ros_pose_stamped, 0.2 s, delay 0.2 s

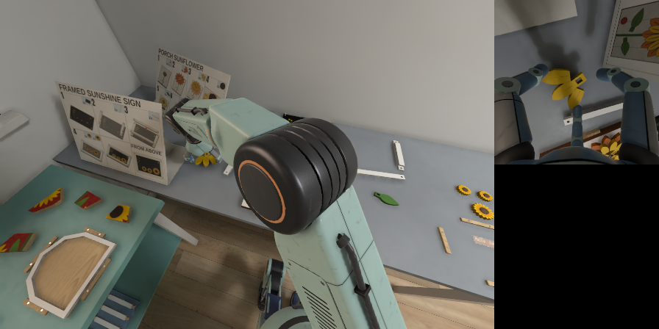R 393 520 46, 25 10 -96, 73 -67 12, 86, tips 0 -56 147, 37 21 146, -46 29 146. Base. Camera 59 233 574, 53 18 -83, 32 -95 0
pose: {position: {x: 0.3929, y: 0.5204, z: 0.0456}, orientation: {x: 0.904, y: 0.406, z: 0.135, w: 0.007}}
gripper: {position: 0.0857}
thumb: {thumb_x: 0.0000, thumb_y: -0.0560, thumb_z: 0.1468}
index: {index_x: 0.0368, index_y: 0.0211, index_z: 0.1464}
middle: {middle_x: -0.0459, middle_y: 0.0287, middle_z: 0.1464}
base: {forward: 0.0000, left: 0.0000, turn_left: 0.000}

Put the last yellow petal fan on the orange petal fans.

pose: {position: {x: 0.3998, y: 0.4572, z: 0.1018}, orientation: {x: 0.872, y: 0.439, z: 0.211, w: -0.048}}
gripper: {position: 0.0710}
thumb: {thumb_x: 0.0000, thumb_y: -0.0492, thumb_z: 0.1468}
index: {index_x: 0.0366, index_y: 0.0213, index_z: 0.1465}
middle: {middle_x: -0.0399, middle_y: 0.0187, middle_z: 0.1464}
